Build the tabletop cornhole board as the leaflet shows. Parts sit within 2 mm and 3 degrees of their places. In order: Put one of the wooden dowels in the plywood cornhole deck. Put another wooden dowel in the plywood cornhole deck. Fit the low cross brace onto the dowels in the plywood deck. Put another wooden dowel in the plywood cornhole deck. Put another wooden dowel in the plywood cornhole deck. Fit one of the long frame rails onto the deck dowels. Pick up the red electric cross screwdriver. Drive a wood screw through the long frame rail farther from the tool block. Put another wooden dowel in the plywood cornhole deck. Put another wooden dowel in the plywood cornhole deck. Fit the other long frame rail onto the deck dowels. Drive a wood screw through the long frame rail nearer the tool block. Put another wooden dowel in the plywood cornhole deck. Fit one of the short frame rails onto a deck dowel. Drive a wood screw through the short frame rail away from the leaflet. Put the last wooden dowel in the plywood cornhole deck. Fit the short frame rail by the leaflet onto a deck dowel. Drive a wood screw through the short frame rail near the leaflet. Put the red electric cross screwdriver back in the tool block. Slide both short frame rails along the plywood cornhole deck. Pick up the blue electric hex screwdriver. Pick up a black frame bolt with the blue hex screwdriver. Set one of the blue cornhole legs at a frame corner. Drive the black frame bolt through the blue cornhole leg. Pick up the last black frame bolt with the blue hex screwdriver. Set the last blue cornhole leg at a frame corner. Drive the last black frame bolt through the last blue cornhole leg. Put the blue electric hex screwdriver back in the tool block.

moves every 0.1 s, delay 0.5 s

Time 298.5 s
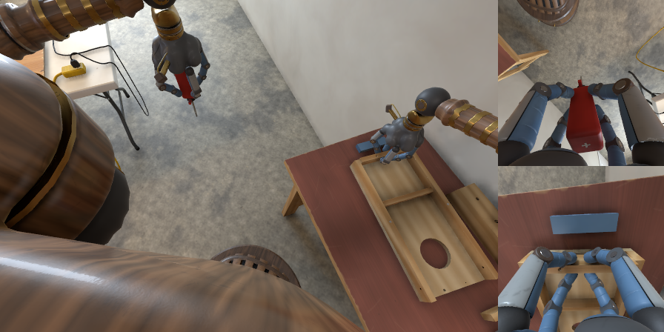C563 R634702363502600496586496448030t500475677i523498677m498525677r474502677e654592271 L454637385498600503417500445047t500532678i527495676m492465678r460505679e362577338

Rt500497501m501503502
Rt500501501i500501501m501501501r501499501
Rt500503501i497501501m500497501r503499501
Rt500504501r504499501
Rt500505500i495500500m500496500r505500500
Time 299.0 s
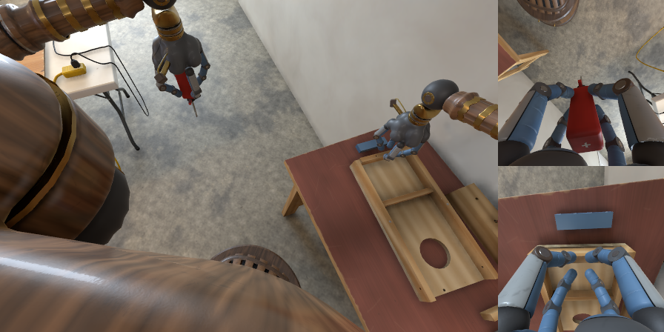C563 R634698363502600495586496448036t500472678i528499678m500528678r472501678e655589271 L454637385498600503417500445047t500532678i527495676m492465678r460505679e362577338

Rt500505500i495500500m500495500r506500500
Rt500506500i495500500m500495500r506500500
Rt500505500i495500500m500495500r506500500
Rt500506500i494500500m500494500r506500500
Rt500506500i494500500m500494500r506500500
Rt500506500i494500500m500494500r506500500
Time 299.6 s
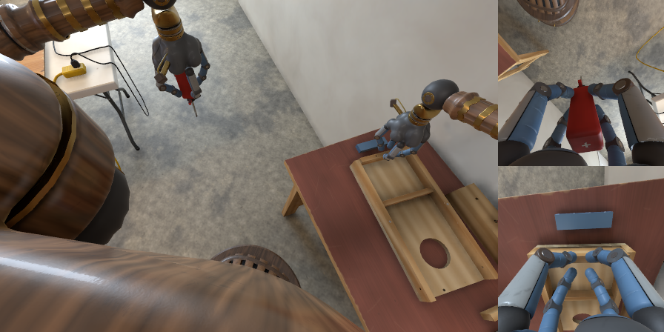C563 R634698363502600495586496448028t500477679i524500679m500525679r476500679e655589271 L454637385498600503417500445047t500532678i527495676m492465678r460505679e362577338

Rt500506499i494500499m500494499r507500499
Rt500506499i494500499m500494499r507500499
Rt500506500i494500500m500494500r507500499
Ri494500500m500494500
R502499499t500505499i493500499m500493499
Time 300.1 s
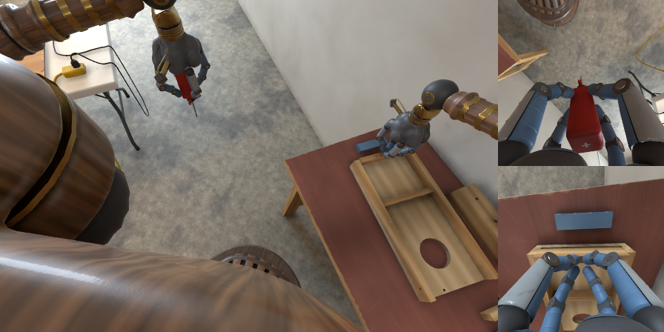C563 R634698363502600495586496448011t500486679i516500679m500517679r485500680e655589271 L454637385498600503417500445047t500532678i527495676m492465678r460505679e362577338

R514499502502499501500t500507496i491499495m500492495r510499495
R525500504504498501500t500506497i492499496m500493496r509499496
R524503503503499501500t500506497m500493496
R516506502502499501500t500507496i491500495m500491496r510500495
R507509501t500506496i492500495m500492496r509500495e497505503
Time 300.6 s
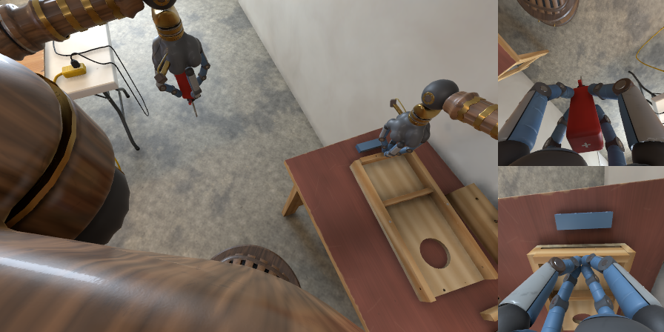C563 R634698363502600495586496448003t500490681i512501681m500512681r488501682e655589271 L454637385498600503417500445047t500532678i527495676m492465678r460505679e362577338

R502510499501500500500i492500496e497504503
R500514498t500506496i491500495m500492495
R501518499r509501495
R501520499i492500496
R501520499i492500496m501492496r508501496 Li474509485
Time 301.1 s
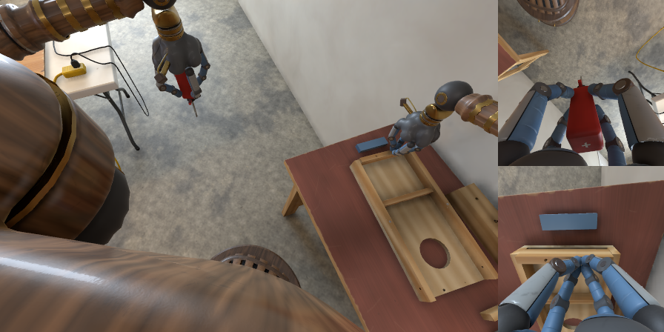C563 R644699366500600500587500450002t500490681i511501681m500512681r489501681e656591269 L454637385498600503417500445047t500532678i527495676m492465678r460505679e361577338

R501519498
R500517498t500506497i493501496
Rt500509495i489500494m501488494r512501494
Rt500512493i485500491m501484491r516501491
R500517498t500512494
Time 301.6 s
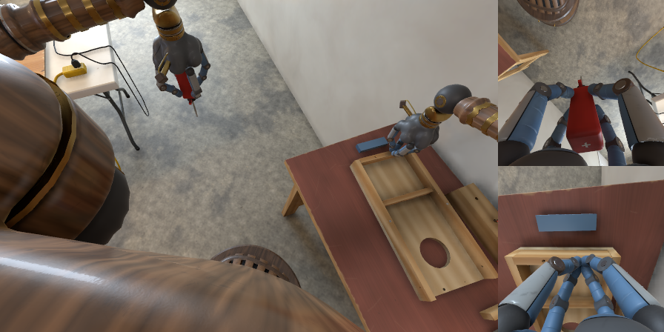C563 R645702367500600500587500450002t500490680i511501680m500511680r489501680e656593271 L455637386499600503417500445047t500532678i527495676m492465678r460505679e363577339

R500519498r516500492
R500520498i485500492
hold
Rt500512494i484499492m500484492r517499492
R500520498
Rr517499491
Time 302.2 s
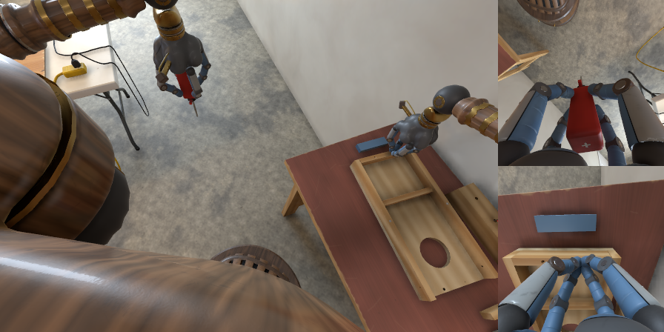C563 R645703367500600500587500450000t500491680i510501680m500511680r490501680e656593271 L455637386499600503417500445047t500532678i527495676m492465678r460505679e363577340

R500518498r516499491
R500508497t500507495i489499493m500489493r511499493
R500497497t500499498i498499497m500498497r501499497e503495497
R500491498t500494498i505499498m500504498r495499498
R499488498t500495499m500504499r495500499
R498491497
hold
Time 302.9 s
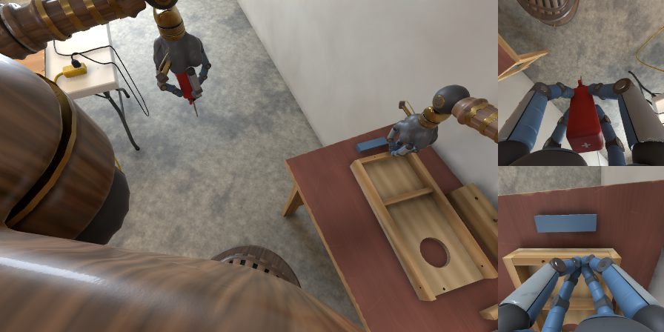C563 R645702367500600500587500450001t500491680i510501680m500511680r490501680e656593271 L455637386498600503417500445047t500532678i527495676m492465678r460505679e363577340

Ri501500501r499500500
hold
hold
hold
R499485494
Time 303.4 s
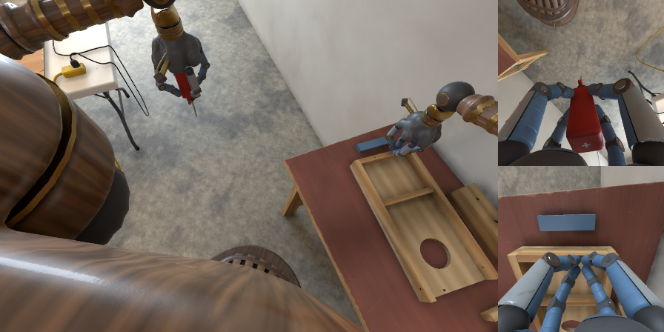C563 R644699366500600500587500450011t500485679i515500678m500515679r485500679e656590269 L454636385498600503417500445047t500532678i527495676m492465678r460505679e362576338

R496472488
R490474474500501500500e513483480
R482483460e515486472
R480489453500501500500e514491469
R480492451500502501500e512495468
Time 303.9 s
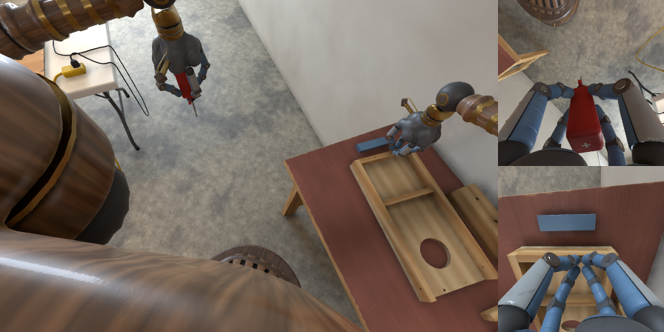C563 R643697365500600500587500450011t500485679i516500679m500515679r484500679e657589267 L454637385498600503417500445047t500532678i527495676m492465678r460505679e361577338

R480492451499502501500e511493468
R479492451e509494470
R479492452499501501500e507496471
R479492451499502501500e506496470
R479492451e505496470
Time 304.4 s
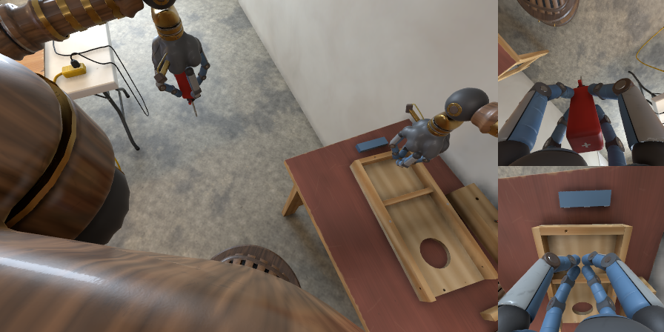C563 R634687345501600501586500448011t500485679i516500679m500515679r484500679e665582250 L454637385498600503417500445047t500532678i527495676m492465678r460505679e362577338

R480493454499501500500e504497472
R484495463499502500500e502498480
R489496474e502496486
R494498487
R499499496
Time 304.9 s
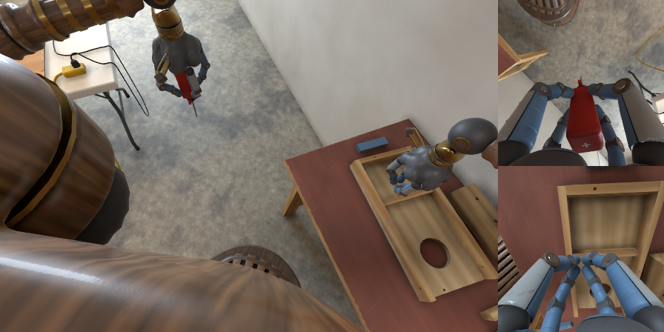C563 R622682318500600501584500446011t500485679i516500679m500515679r484500679e670578231 L454637385498600503417500445047t500532678i527495676m492465678r460505679e362577338

hold
hold
hold
B499498495
B498494487
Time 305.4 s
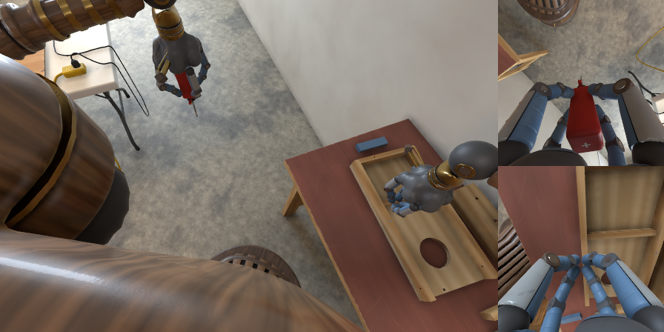C563 R617681307501600500583500445011t500485679i516500679m500515679r484500679e670576224 L455637385498600503417500445047t500532678i527495676m492465678r460505679e362577339

B497489478
B496485470
B494481461
B493477453
B492474446
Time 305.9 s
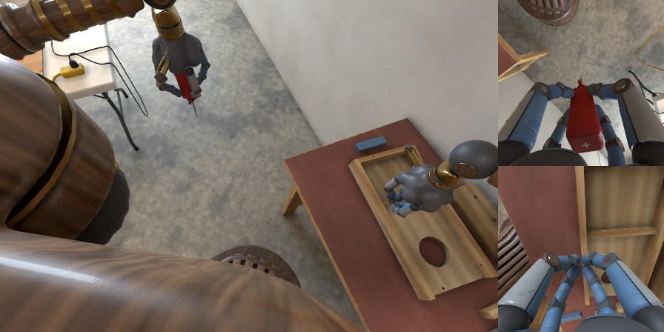C563 R617680307501600500583499445011t500485679i516500679m500515679r484500679e671576223 L455637385499600503417500445047t500532678i527495676m492465678r460505679e363577338

B490471440
B489469435
B488467430
R500500498 B488465426
B487464423
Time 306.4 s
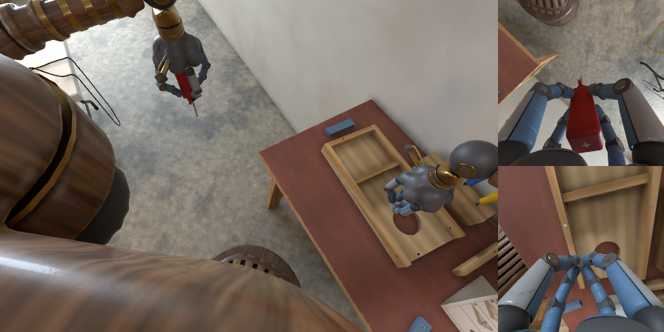C563 R617681307501600500583499445011t500485679i516500679m500515679r484500679e671576223 L455637385499600503417500445047t500532678i527495676m492465678r460505679e362577338

B487463421
B487463421
B487463421
B487463423
B488465425
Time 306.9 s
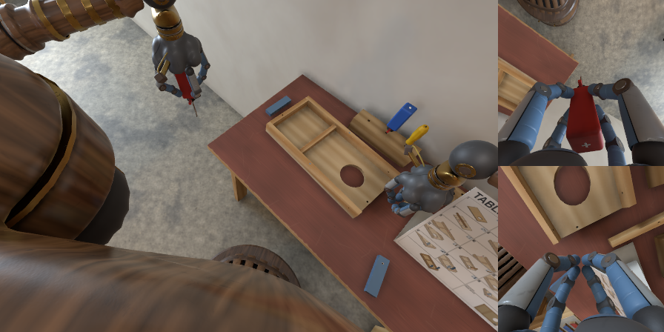C563 R617681307500600500583500445011t500485679i516500679m500515679r484500679e670576223 L454637385498600503417500445047t500532678i527495676m492465678r460505679e362577338

B488467429
B489469433
B490471439
R499499499500500500500 B492474445
B493477453
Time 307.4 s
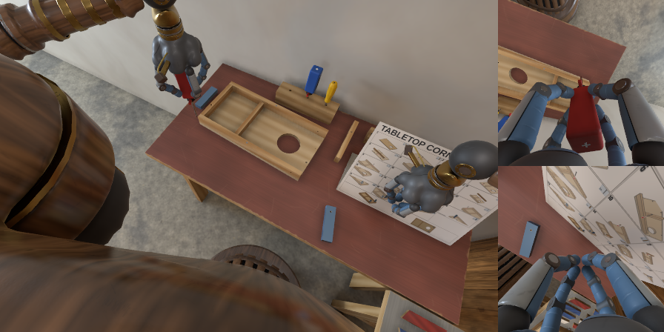C563 R617681307500600500583500445011t500485679i516500679m500515679r484500679e670576224 L454637385498600503417500445047t500532678i527495676m492465678r460505679e361577338

B494481460
B495485468
B497489476
B498493486
B499497494
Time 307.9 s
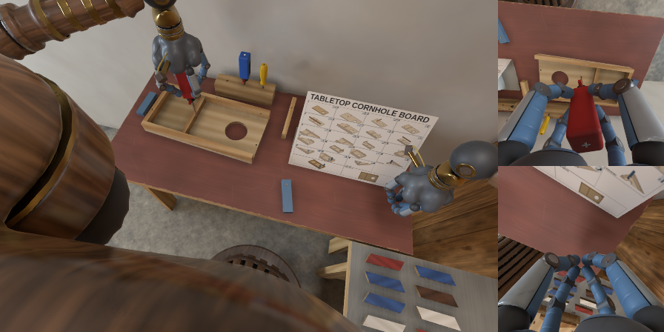C563 R617681307500600500583500445011t500485679i516500679m500515679r484500679e670576224 L454637385498600503417500445047t500532678i527495676m492465678r460505679e361577339

hold
R498499500
hold
hold
hold
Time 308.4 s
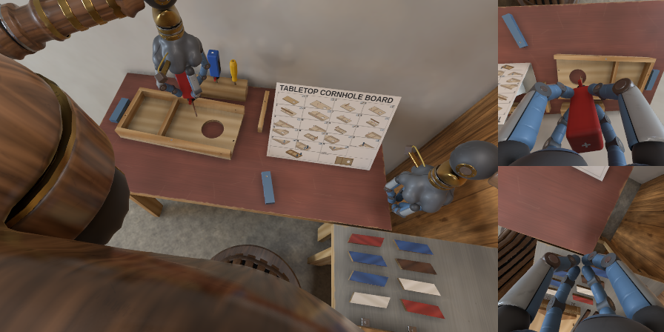C563 R617681307500600500583500445011t500485679i516500679m500515679r484500679e670576224 L454637385498600503417500445047t500532678i527495676m492465678r460505679e361577339

L513498505
L527498513
L537499520
L542499523
L544498523e538495536
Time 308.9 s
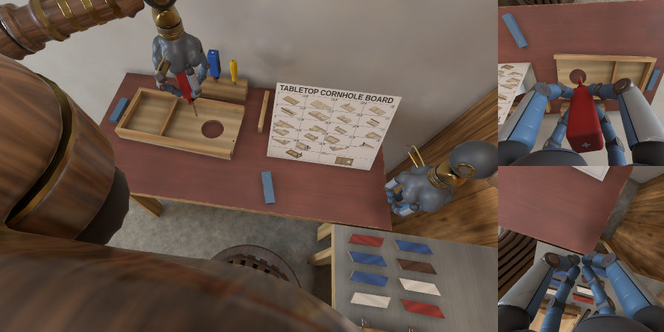C563 R617681307500600500583500445011t500485679i516500679m500515679r484500679e670576224 L455637386498600503417500445047t500532678i527495676m492465678r460505679e362577339

L544497522
L543497522501499500500
L543498522
L543499523e544498526
L544500523e543496523
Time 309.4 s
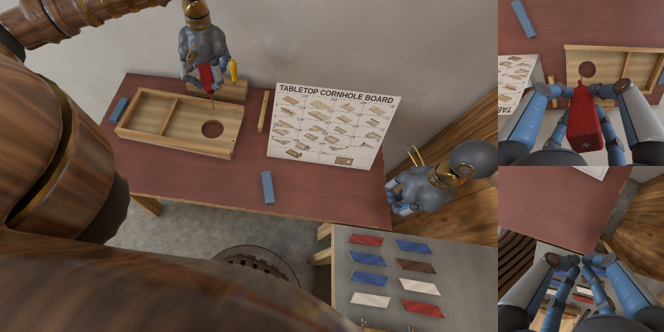C563 R617681307500600500583500445011t500485679i516500679m500515679r484500679e670576224 L474637396498600502417500445047t500532678i527495676m492465678r460505679e379576356

L543502523e543499520
L542505523e546503518
L542509523502499499500e545504515
L541513522e546505513
L539516521e547506511
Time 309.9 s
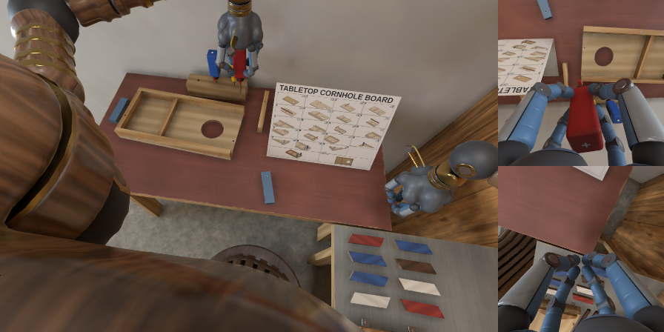C563 R617681307500600500583500445011t500485679i516500679m500515679r484500679e670576224 L499637409498600502417499444047t500532678i527495676m492465678r460505679e403575371

L539519521e546506508
L538520521e548508506
L537520521e550509504
L538520522e551508501
L538521521e555507499
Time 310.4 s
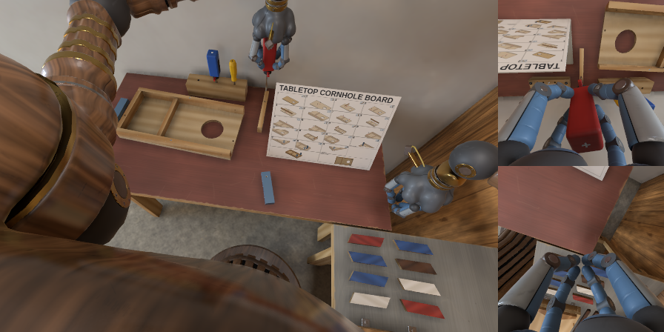C563 R617681307500600500583500445011t500485679i516500679m500515679r484500679e670576223 L523644422498600502418500443047t500532678i527495676m492465678r460505679e428576379

L537521520e555507495
L533521519502499499500e555507493
L521520513
L508518506i474509484m494535481
L500510502
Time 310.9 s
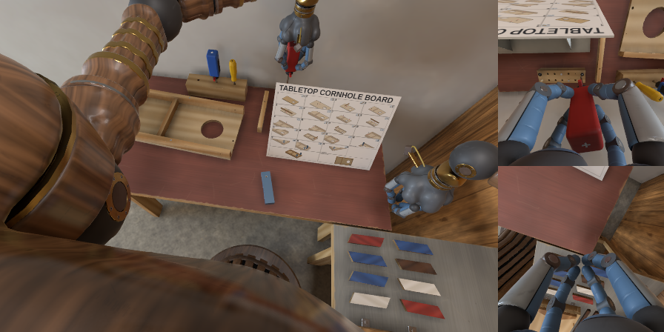C563 R616681306500600500583500445011t500485679i516500679m500515679r484500679e670576223 L545656434498600502418500443047t500532678i527495676m492465678r460505679e456580380

hold
L497497500
hold
hold
hold
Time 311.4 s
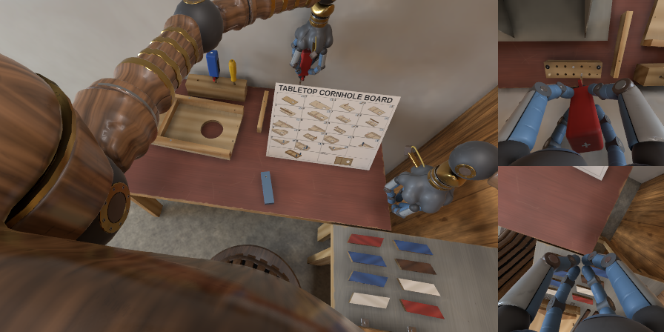C563 R616681306500600500583500445011t500485679i516500679m500515679r484500679e669576223 L556667440498600503418500443047t500532678i527495676m492465678r460505679e472585377

hold
L497498499
L496498500
hold
L498498499
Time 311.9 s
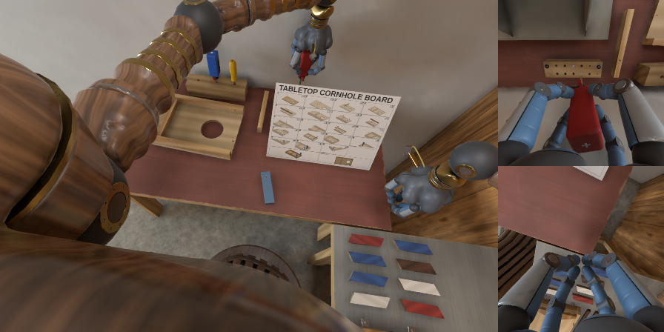C563 R616681306500600500583500445011t500485679i516500679m500515679r484500679e669576223 L556667440499600504418501443047t500532678i527495676m492465678r460505679e471584377

hold
hold
L499499498499503501500
L499500498499506501500
L499500498499506500500
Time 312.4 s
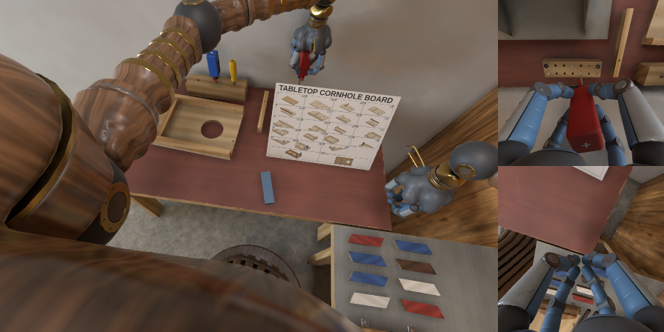C563 R616681306500600500583500445011t500485679i516500679m500515679r484500679e669576223 L556667441499600504418501443047t500532678i527495676m492465678r460505679e471585377

L498501499500504500500
L498503499500502500500
L499504498
L499505498
L498505499
L498505499
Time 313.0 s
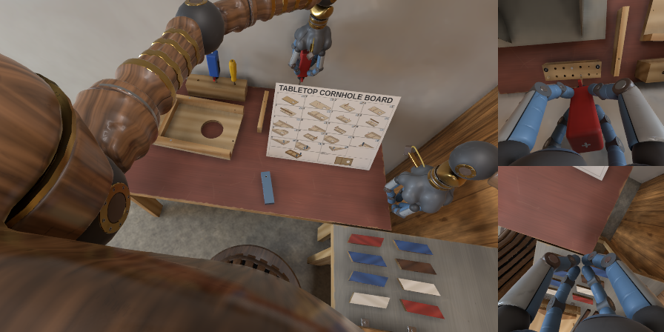C563 R616681306500600500583500445011t500485679i516500679m500515679r484500679e669576223 L556668440498600502414499449047t500532678i527495676m492465678r460505679e472585377

hold
hold
hold
hold
L498491498
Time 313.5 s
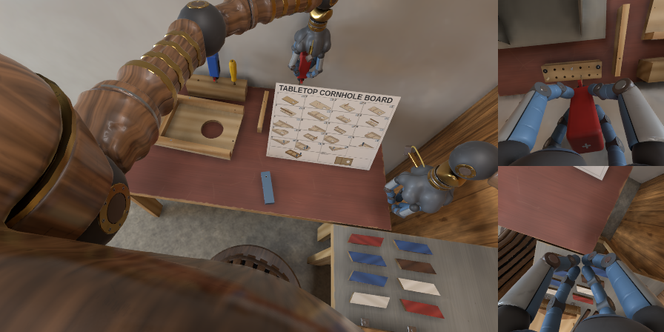C563 R616681307500600500583500445011t500485679i516500679m500515679r484500679e670576224 L556670441498600502413500450046t500532678i527495676m492465678r460505678e474586377

L498479498
L498470499e501484503
L496467499e500483503
L489466497500499500500e492485504
L479468496500497500500e480486505
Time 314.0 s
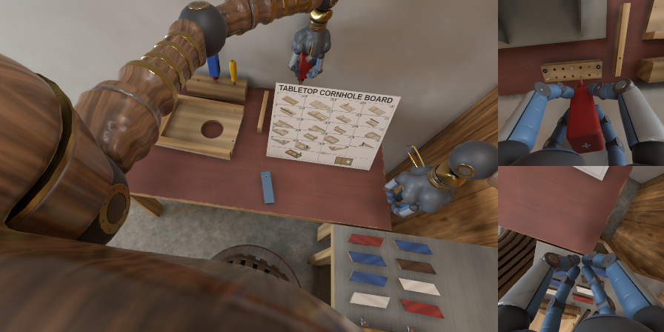C563 R616681307500600500583500445011t500485679i516500679m500515679r484500679e669576223 L556670440498600502413499450047t500532678i527495676m492465678r460505678e473586377

L462480495500494500500e465494506
L450493493499492500500e453504503
L444499492499492500500e450506501
L444499492499491500500e451506498
L445499491499491500500e452506495
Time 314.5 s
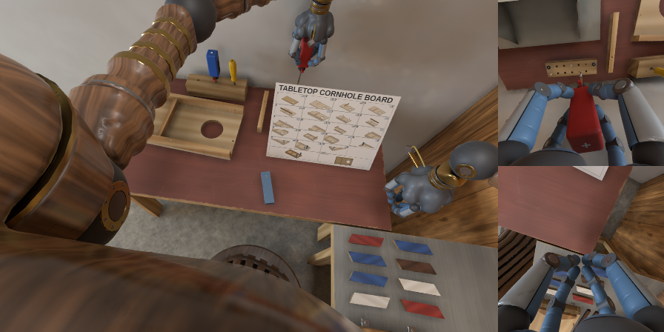C563 R616681306500600500583500445011t500485679i516500679m500515679r484500679e669576223 L551653440498600503415500448047t500532678i527495676m492465678r460505678e465577380

L445500491499491500500e453504493
L445500492499491500500e455503491
L445499492499492501500e458504489
L445500491499492501500e459504487
L446500491500491500500e459503485
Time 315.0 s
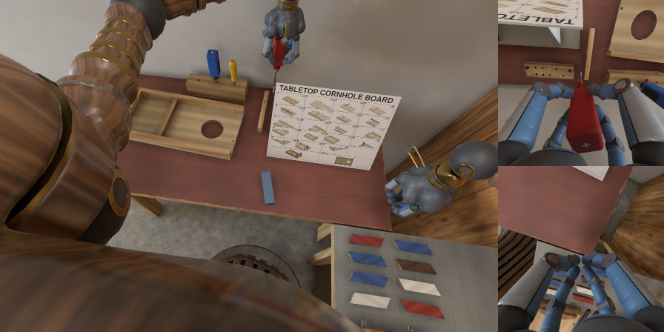C563 R617681306500600500583500445011t500485679i516500679m500515679r484500679e670576223 L523651436498600503424500435047t500532678i527495676m492465678r460505678e435579379

L446499492500491500500e460503483
L446498492499491500500e463503482
L446499492499491501500e465501481
L446499492500492501500e465500479
L447498491500492500500e467502478
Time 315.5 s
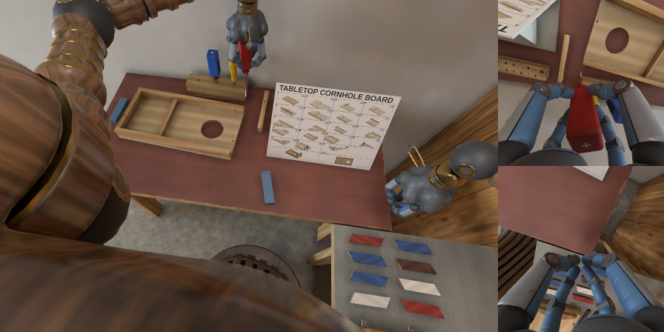C563 R617681306500600500583500445011t500485679i516500679m500515679r484500679e670576223 L493652432497600502436500423047t500532678i527495676m492465678r460505678e407581372

L447498491499491500500e469502477
L446498491499491501500e472502477
L447499491500492501500e472499476
L447499492500492500500e473498475
L447498492500491500500
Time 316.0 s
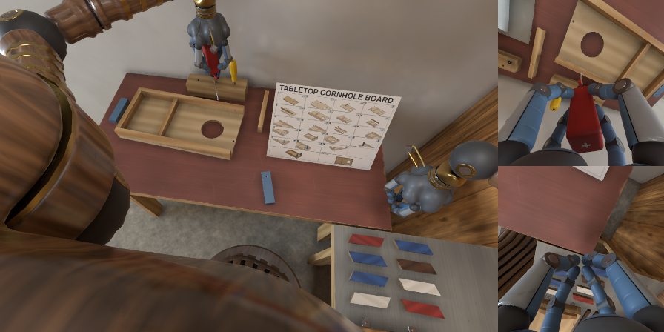C563 R617681307500600500583500445011t500485679i516500679m500515679r484500679e670576223 L463652428497600502450500414047t500532678i527495676m492465678r460505678e385582359

L447498491500491501500
L447498491500492501500
L448498491500492500500e481497476
L448498491500491500500e483496477
L447498491500491501500e485498478
